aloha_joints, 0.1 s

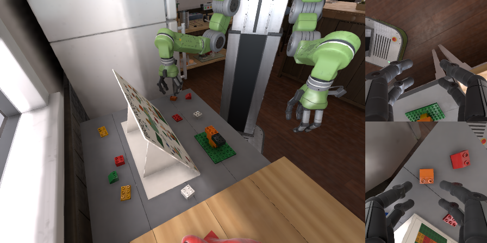R joints 28 -35 49 97 123 143 2, 324 -328 66, 0 0 -100, -6 100 0, 46, tips 19 -31 146, 18 31 146, -18 30 146, -18 -31 146. L joints 5 -22 68 66 118 150 -47, 449 233 119, -3 0 -100, 94 35 -3, 46, tips 19 31 147, 18 -31 147, -18 -30 146, -18 31 146. Torso joints 692. Base. Camera 1030 61 559, -68 -32 -66, -39 92 -5
[0.095, -0.389, 1.183, 1.160, 2.053, 2.626, -0.822, 0.36, 0.019, 0.031, 0.147, 0.018, -0.031, 0.147, -0.018, -0.030, 0.146, -0.018, 0.031, 0.146, 0.494, -0.610, 0.847, 1.691, 2.155, 2.503, 0.033, 0.36, 0.019, -0.031, 0.146, 0.018, 0.031, 0.146, -0.018, 0.030, 0.146, -0.018, -0.031, 0.146, 0.692, 0.000, 0.000, 0.000]

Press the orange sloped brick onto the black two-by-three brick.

[0.095, -0.391, 1.184, 1.161, 2.053, 2.626, -0.823, 0.36, 0.019, 0.030, 0.147, 0.018, -0.032, 0.147, -0.018, -0.031, 0.146, -0.018, 0.031, 0.147, 0.487, -0.585, 0.789, 1.696, 2.194, 2.451, 0.079, 0.36, 0.019, -0.031, 0.146, 0.018, 0.031, 0.146, -0.018, 0.031, 0.146, -0.018, -0.031, 0.146, 0.692, 0.000, 0.000, 0.000]
